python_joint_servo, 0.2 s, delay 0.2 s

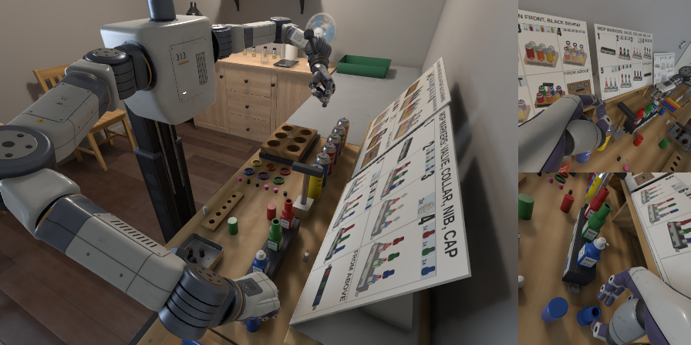R joints 80 65 -103 70 134 -55 -82, 552 -416 65, 0 0 -100, 39 92 0, 28, tips 15 25 124, 24 68 125, 6 68 125, -10 41 66, -22 39 59. L joints 92 76 -96 121 122 -33 24, 456 153 284, -26 -72 -64, -94 34 0, 0, tips 33 -78 95, 28 -110 121, 5 -40 64, -9 -38 59, -22 -37 55. Torso joints 776. Base. Camera 684 -635 601, -37 71 -60, 89 46 -1
right.servo_j([1.392, 1.132, -1.804, 1.226, 2.338, -0.962, -1.438])
right.gripper.move(0.028)
right.move_thumb(0.015, 0.025, 0.124)
right.move_index(0.024, 0.068, 0.125)
right.move_middle(0.006, 0.068, 0.125)
right.move_ring(-0.010, 0.041, 0.066)
right.move_little(-0.022, 0.039, 0.059)
left.servo_j([1.607, 1.327, -1.673, 2.112, 2.122, -0.583, 0.413])
left.gripper.move(0.000)
left.move_thumb(0.033, -0.078, 0.095)
left.move_index(0.028, -0.110, 0.121)
left.move_middle(0.005, -0.040, 0.064)
left.move_ring(-0.009, -0.038, 0.059)
left.move_little(-0.022, -0.037, 0.055)
torso.move(0.776)
base.move(0.000, 0.000, 0.000)

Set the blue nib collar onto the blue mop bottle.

right.servo_j([1.335, 1.109, -1.789, 1.193, 2.356, -0.938, -1.478])
right.move_index(0.024, 0.069, 0.125)
right.move_ring(-0.010, 0.041, 0.065)
right.move_little(-0.021, 0.039, 0.059)
left.servo_j([1.607, 1.328, -1.673, 2.112, 2.123, -0.583, 0.413])
left.move_index(0.028, -0.111, 0.121)
left.move_middle(0.005, -0.041, 0.064)
left.move_ring(-0.010, -0.038, 0.058)
left.move_little(-0.022, -0.037, 0.054)
